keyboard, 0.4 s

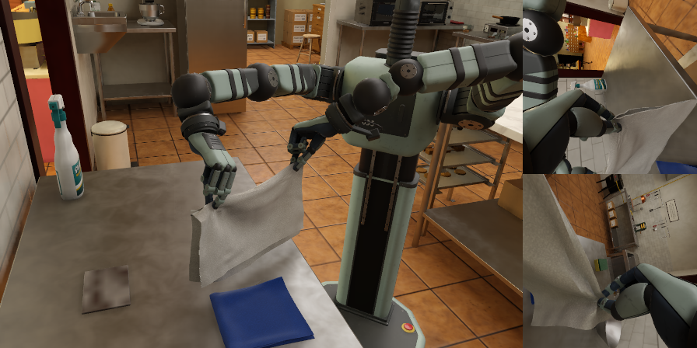R -72 371 636, -17 93 -32, 71 -11 -69, 0, tips 12 34 103, 15 45 104, 6 38 53, -9 36 47. L 85 371 796, -39 84 -37, 72 3 -69, 0, tips 11 -37 105, 13 -48 107, 5 -38 52, -8 -36 47. Camera 1475, 1 44 90, 100 -3 0

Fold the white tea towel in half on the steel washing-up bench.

R> a21 f44 w23 k1 L> a22 f43 w21 i1
